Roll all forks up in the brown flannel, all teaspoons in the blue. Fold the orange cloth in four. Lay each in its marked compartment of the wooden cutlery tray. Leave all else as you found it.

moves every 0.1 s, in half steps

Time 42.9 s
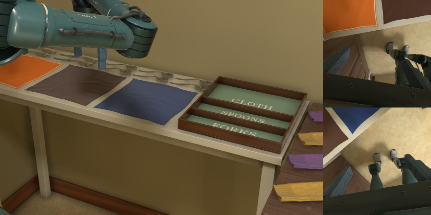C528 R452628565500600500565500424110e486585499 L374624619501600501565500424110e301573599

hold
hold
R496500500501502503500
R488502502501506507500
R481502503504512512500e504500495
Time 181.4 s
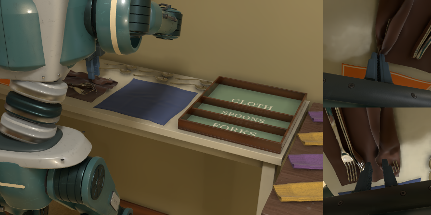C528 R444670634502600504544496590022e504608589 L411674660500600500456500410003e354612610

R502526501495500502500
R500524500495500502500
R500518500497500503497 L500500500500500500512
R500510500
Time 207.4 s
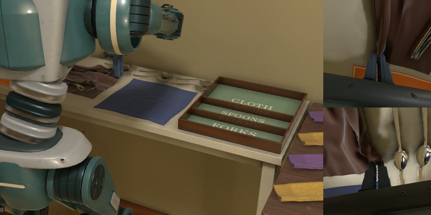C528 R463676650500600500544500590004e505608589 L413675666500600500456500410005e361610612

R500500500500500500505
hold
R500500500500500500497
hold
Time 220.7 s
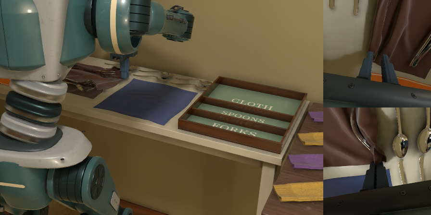C528 R469675646500600500544500590002e513608586 L422670667500600500456500410018e369608613

L487516505500500500497
L492516503500500500496
L497514501
L500512500
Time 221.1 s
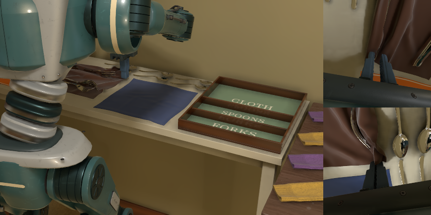C528 R469675646500600500544500590002e512608586 L420673668500600500456500410013e369609613

L500512500
L500512500
L500512500
L500508500
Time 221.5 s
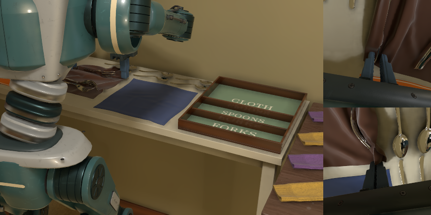C528 R469675646500600500544500590002e512608586 L420676668500600500456500410013e370610612

L500504500
hold
hold
L500502500500500500495
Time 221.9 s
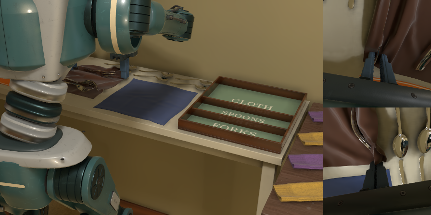C528 R469675646500600500544500590002e512608586 L420676668500600500456500410012e370610612

hold
L500500500500500500497
hold
L499500502500500500497
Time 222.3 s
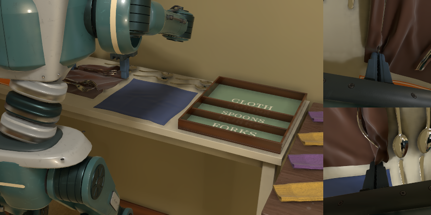C528 R469675646500600500544500590002e512608586 L420676668500600500456500410003e370610612

hold
hold
L500500500500498500504
hold
hold
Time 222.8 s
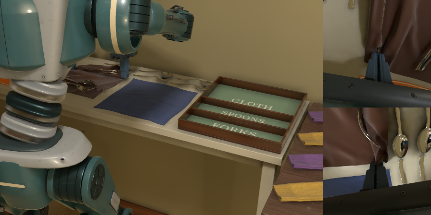C528 R469675646500600500544500590002e512608586 L420676668500600500456500410002e370610612

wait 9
L497496501
L497494501
L495492502
L495492502
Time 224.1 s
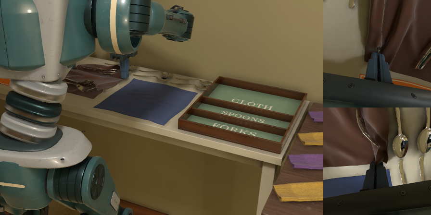C528 R469675646500600500544500590002e512608586 L419675668500600500456500410002e369610612

L492492503
L492494503
L490496504
L486496503
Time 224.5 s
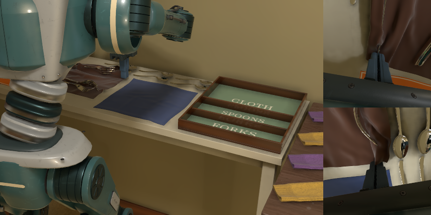C528 R469675646500600500544500590002e512608586 L418674668501600500456500410002e368609613

L483496504
L483496504
L482498506
L490498503
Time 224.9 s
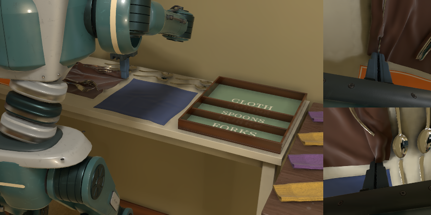C528 R469675646500600500544500590002e513608586 L414673669500600500457500410002e366609613

L496498500
L497498501
hold
hold
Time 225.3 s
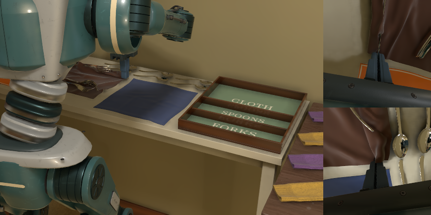C528 R469675646500600500544500590002e513608586 L414673670500600500456500410002e365609613

L500500500
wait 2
L498500499
L496498500
L490498503
L488496504
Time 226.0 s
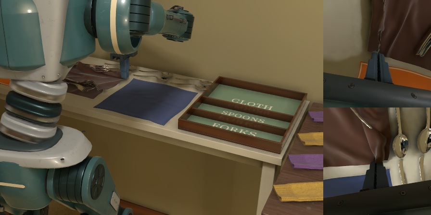C528 R469675646500600500544500590002e513608586 L412673670500600500456500410002e364609613

L488496504
L487494505
L485494505
L483496504e488490504
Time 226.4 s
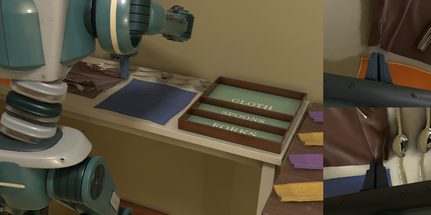C528 R469675646500600500544500590002e512608586 L409671671500600500456500410002e362608613

L485498505
L487496505
L490496503
L493498501
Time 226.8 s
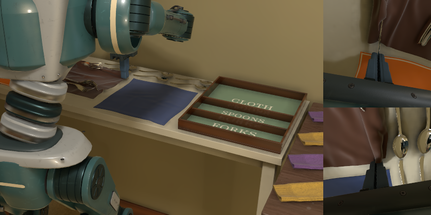C528 R469675646500600500544500590002e512608586 L407671671500600500456500410002e360607613

hold
hold
hold
hold
hold
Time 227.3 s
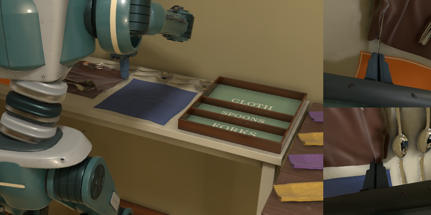C528 R469675646500600500544500590002e513608586 L406671672500600500456500410002e360607613

hold
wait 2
L503500499
L504502500
L505506498
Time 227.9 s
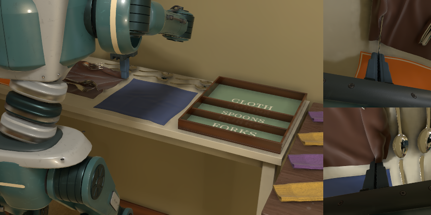C528 R469675646500600500544500590002e513608586 L407671672500600500456500410002e360607613

R500502500500500500511 L505510498
R500500500 L503510497
R500498500500500500518 L503508497
R500496500 L503506499
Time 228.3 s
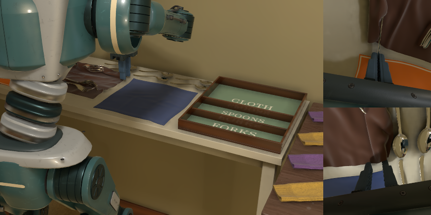C528 R469675646500600500544500590024e513608586 L408673671500600500456500410002e361608613

R500494500 L501506498
R497482501501500503500 L501506498
R496470500502500505500 L500506500
R494464500504500506500 L500504500
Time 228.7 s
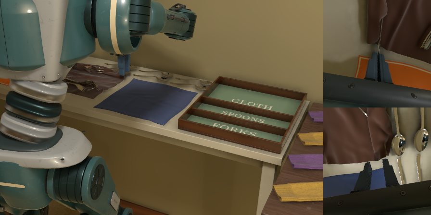C528 R469671646498600501544500590024e514607585 L407675671500600500457500410002e361609612

R490464503504500506500 L501502498
R482474508503500508500e503486503
R472486510503500508500
R457492515503500508500
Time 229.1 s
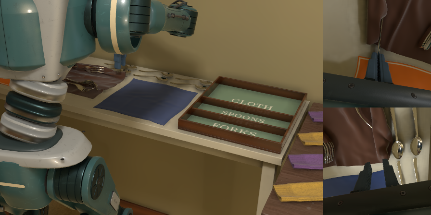C528 R464665648492600504544500590024e515605586 L408675671500600500456500410002e361609612

R445494518504500510500
R439496523504500510500
R438496524505500509500
R439494523505500509500
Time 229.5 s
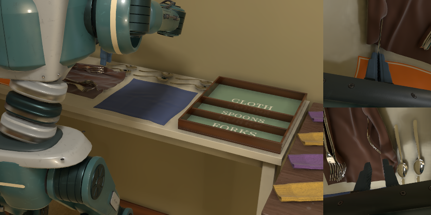C528 R450664653485599507544500590024e506605589 L408675671500600500456500410002e361609612

R447496519503500508500
R461498516502500505500
R474500511503500503500
R487500505
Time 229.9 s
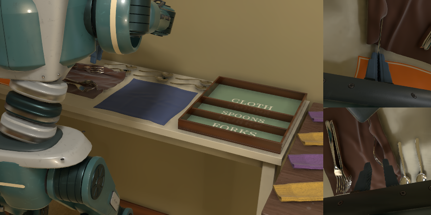C528 R442664655482598509544500590024e499606591 L408675671500600500456500410002e361609612

L500500500
hold
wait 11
R497504501500500500497
R496510500500500500495
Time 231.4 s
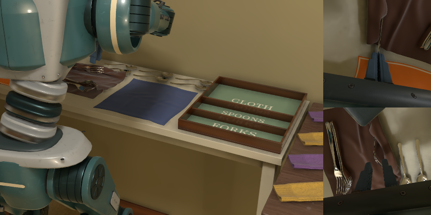C528 R442665656481598509544500590019e498606591 L407675671500600500456500410002e361609612

R491516501
R491520501
R491522501
R493522501
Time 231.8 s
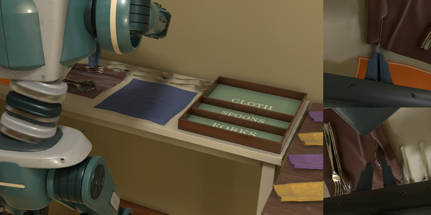C528 R440669656481598509544500590019e496608591 L407675671500600500456500410002e361609612

R496524500
R497524501
R497518501
R497512501
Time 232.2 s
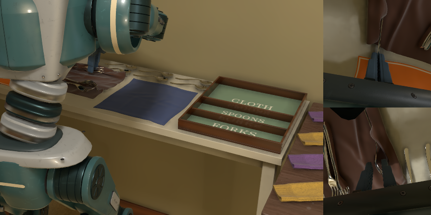C528 R439673656481598509544500590019e494610591 L407675671500600500456500410002e361609612

R500508500
hold
hold
R500500500500500500494
hold
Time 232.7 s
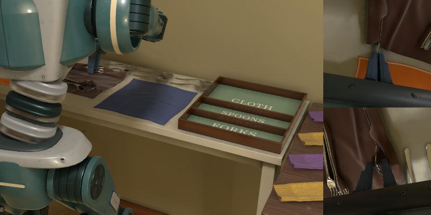C528 R439674656482598509544500590019e493610590 L407675671500600500456500410002e361609612

hold
hold
R500498500500500500496
hold
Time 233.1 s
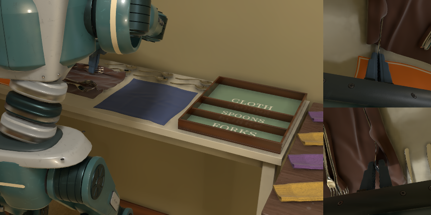C528 R439674656482598509544500590008e493610591 L408675671500600500456500410002e361609612

hold
hold
R500500500500500500497
hold
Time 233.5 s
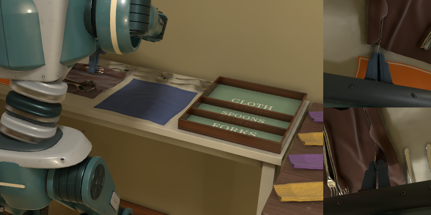C528 R439674656481598509544500590005e493610591 L408675671500600500456500410002e361609612

hold
hold
R500500500500500500497
hold
hold
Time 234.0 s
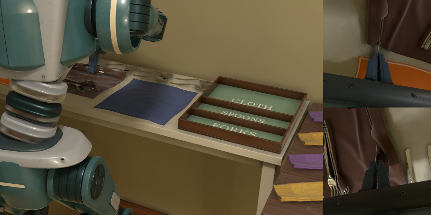C528 R439674656481598508542501591004e493610591 L408675671500600501456501410002e361609612

R503500503502504501504
hold
hold
hold
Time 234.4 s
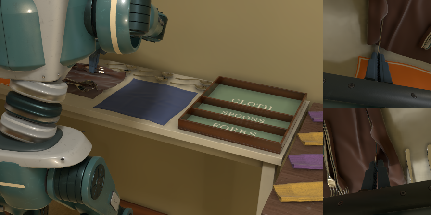C528 R439674656481598509542500591005e493610590 L408675671500600500456500410002e361609612

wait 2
L498500499500500500510
L498500499500500500506
L498500499499500502507
hold
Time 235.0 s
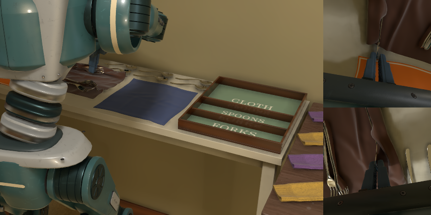C528 R439674656481598509542500591005e493610590 L408675671500600500456500410011e361609612

L503500499498500499500
R502500501 L508500497497498497500
R503502499 L516498493496498494500
R503502499 L525498491496500490500
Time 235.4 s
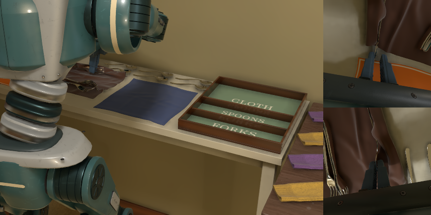C528 R440674656481598509543500591004e494610590 L409675670502600499457500410013e362609612

R504502500 L531498489496502490500
R506504500 L529496488494500489500
R504504500 L526496489494500489500
L521498491497500492500
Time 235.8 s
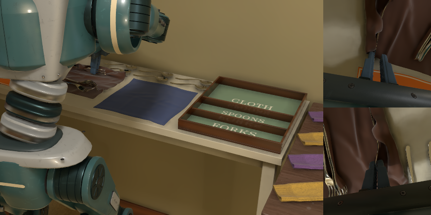C528 R441675655481598509543500590004e495611590 L415674668511599495456500410013e363610612

R502500501 L511500494497500497500
hold
R500500500500500500500 L502500501
R498498499
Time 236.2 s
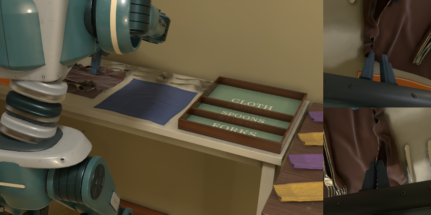C528 R441675655481598509544500590004e495611590 L417674668512599494456500410013e364610612

hold
hold
L502498505
L505496509
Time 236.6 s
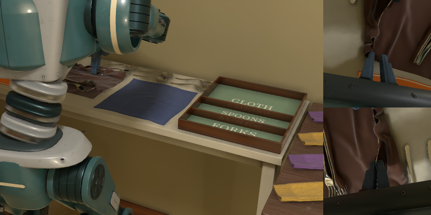C528 R441675655481598509544500590004e495611590 L417674668512599494456500410013e365610612

L507494509
L505496509
L506502507
L503508503
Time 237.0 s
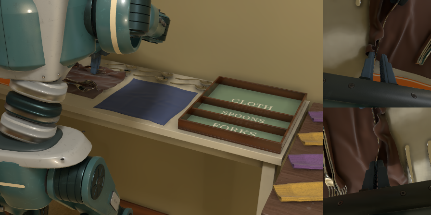C528 R441675655481598509544500590004e495611590 L418673670512599494456500410013e368609613

L502514501
L502518501
L503516499
L500512500
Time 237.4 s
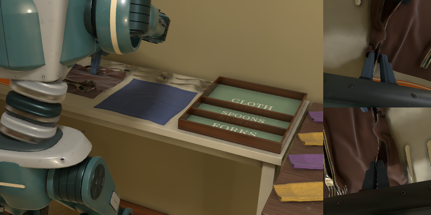C528 R441675655481598509544500590004e495611590 L418676670512599494456500410013e369610612

L500508500
hold
hold
R502498501
R503496499499500497500e503490503
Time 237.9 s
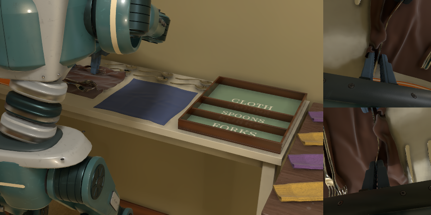C528 R441675655481598509544500590004e495611590 L419677670512599494456500410013e370610612

R505492498498500495500
R508488497498500495500
R510488496497500497500
R513488495497500497500
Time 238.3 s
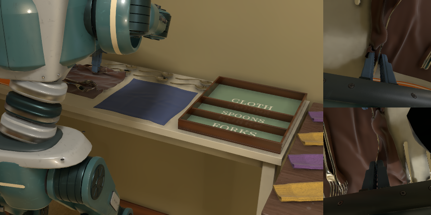C528 R442673654484598508544500590004e496609591 L419677670512599494456500410013e370610612

R514490493498500495500
R518492492498500495500
R523492490496500494500
R524492488
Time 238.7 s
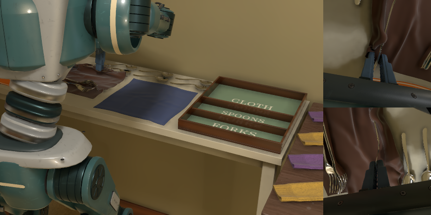C528 R446671653488599506544500590004e499607591 L419677670512599494456500410013e370610612

R527492487498500495500
R529494486498500495500
R528494485497500497500
R528496485
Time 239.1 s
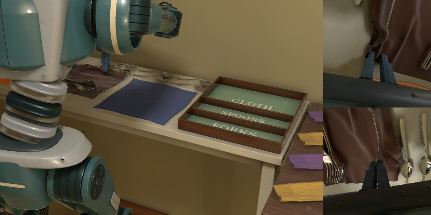C528 R453669649492600504544500590004e505607589 L419677670512599494456500410013e370610612

R529496488
R529498486
R530498484
R532498485 L498504499500500500500
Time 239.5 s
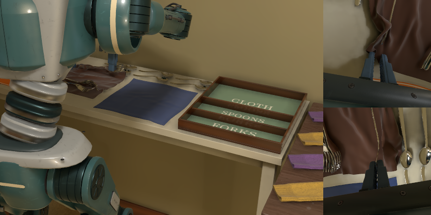C528 R459668646492600504543500590004e512607587 L419677670512599494456500410013e370610612

R534498486
R532498485e531492487
R528498485
R524498488
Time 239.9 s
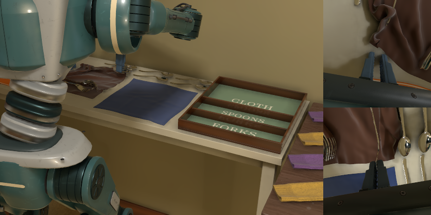C528 R466668643492600504544500590004e518606584 L419677670512599494456500410013e370610612

R516500492
R510500496
hold
hold
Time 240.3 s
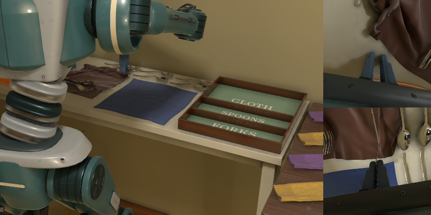C528 R468668642492600504544500590004e521606582 L419677670512599494456500410013e369611612

hold
hold
R500500500 L502488501501500503508
L504476500502500505517
L510468497503500508500
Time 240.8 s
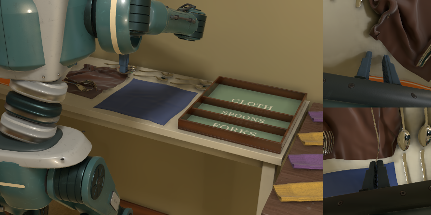C528 R468668642492600504544500590004e521606582 L419674670510599495456500410027e369610613

L515470495505500509510
L520480493505500509500
L525490491503500508504
L532496489503500508500
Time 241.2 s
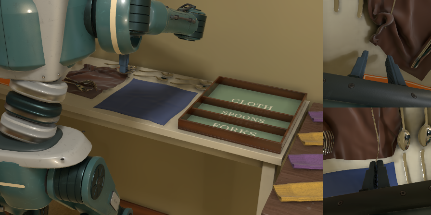C528 R468668642492600504544500590004e521606582 L424670668503600498456500410037e371608613

L535496488504500506503
L530498491502500505500
L523500492
L513506495
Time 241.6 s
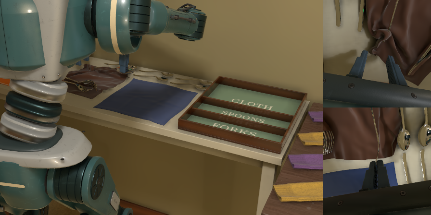C528 R468668642492600504544500590004e521606582 L430670666500600500456500410040e377607613

L505514498
L501524498
L503528499
L503524499
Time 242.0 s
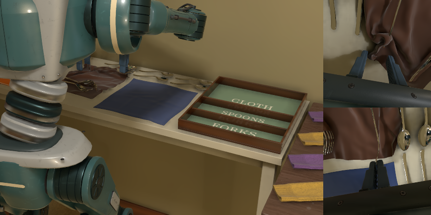C528 R468668642492600504544500590004e521606582 L431675666500600500456500410040e379609612

L500518500
L500510500
hold
hold
